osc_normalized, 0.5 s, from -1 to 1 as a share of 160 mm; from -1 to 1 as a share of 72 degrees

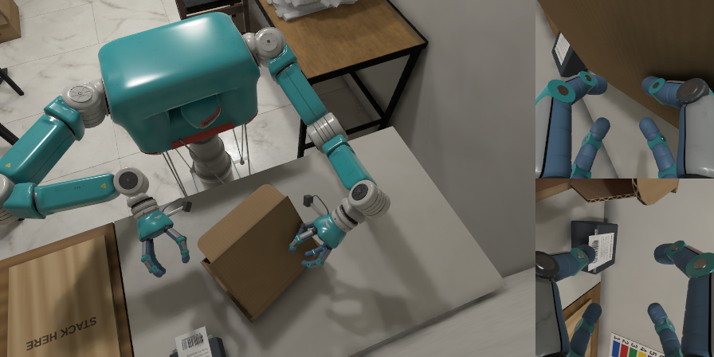R 546 -178 206, 92 11 -38, 36 -63 69, 71, tips 0 -42 123, 42 0 123, 0 42 123, -42 0 123. L 625 117 154, 7 -77 -63, -97 9 -22, 46, tips 0 30 124, 30 0 124, 0 -30 123, -30 0 123. Base. Camera 811 -25 944, -46 16 -88, 39 92 -3

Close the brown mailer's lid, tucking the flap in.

[-0.023, 0.453, 0.383, -0.049, 0.326, 0.098, -0.13, 0.000, 0.000, 0.000, 0.000, 0.000, 0.000, 0.000, 0.000, 0.000, 0.000, 0.000, 0.000, 0.000, 0.000, 0.000, 0.000, 0.000, 0.000, 0.25, 0.000, 0.000, 0.000, 0.000, 0.000, 0.000, 0.000, 0.000, 0.000, 0.000, 0.000, 0.000, 0.000, 0.000, 0.000]
